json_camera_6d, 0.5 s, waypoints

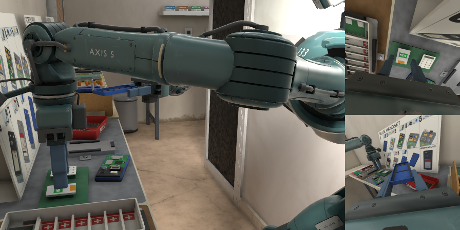R -129 -63 930, -66 19 -73, -75 -18 63, 49. L -182 95 567, 0 97 26, -25 -25 93, 46. Base. Camera 286, 1 -96 -26
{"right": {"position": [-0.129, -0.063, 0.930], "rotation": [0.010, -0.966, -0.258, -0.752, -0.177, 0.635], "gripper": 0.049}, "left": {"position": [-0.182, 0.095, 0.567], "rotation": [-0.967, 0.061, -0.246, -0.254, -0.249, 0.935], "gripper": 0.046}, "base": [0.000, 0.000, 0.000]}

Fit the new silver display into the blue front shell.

{"right": {"position": [-0.130, -0.064, 0.929], "rotation": [0.009, -0.966, -0.257, -0.752, -0.176, 0.635], "gripper": 0.037}, "left": {"position": [-0.183, 0.112, 0.572], "rotation": [-0.969, 0.059, -0.238, -0.245, -0.250, 0.937], "gripper": 0.046}, "base": [0.000, 0.000, 0.000]}
